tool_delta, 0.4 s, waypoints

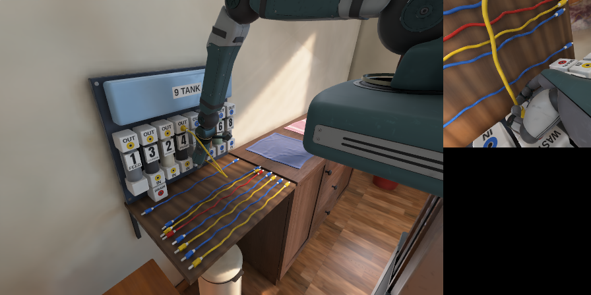R -85 452 775, 8 69 72, -55 63 -55, 0, tips 18 39 104, 19 55 107, 7 45 62. Camera 550, -1 45 89, 100 2 0

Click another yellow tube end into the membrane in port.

R500500499501500501501t499492502i498509501m500498507
